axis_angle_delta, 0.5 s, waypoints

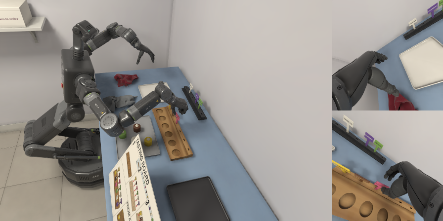R 542 -496 937, 7 6 -100, 99 -10 6, 26, tips 14 26 125, 23 67 125, 6 67 125, -10 40 66, -21 39 60. L 504 -9 1022, 0 0 -100, -100 0 0, 96, tips 15 12 123, 21 -106 124, 4 -106 125, -13 -107 122, -28 -104 102. Base. Camera 42 -1312 1770, 34 67 -66, 91 -40 7

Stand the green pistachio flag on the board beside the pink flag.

right position: 18.0 7.3 1.2; rotation: -0.61 0.67 -0.43 5.0; gripper: 2.6; thumb: 0.0 0.0 0.0; index: 0.0 0.0 0.0; middle: 0.0 0.0 0.1; ring: 0.0 0.0 0.0; little: 0.0 0.0 0.0
left position: 0.0 0.0 0.0
base: 0.0 0.0 0.0
